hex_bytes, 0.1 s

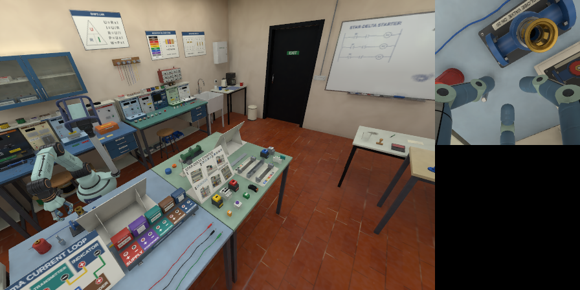R -1013 855 678, 0 100 1, 98 1 -22, 35, tips 0 -26 146, 21 12 146, -22 13 146. Base. Camera 1894, -3 52 86, 100 7 0

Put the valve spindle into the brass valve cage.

6F27F08297F77F87FFDB680083C7D97917BC7C686F7BC7C2800800800
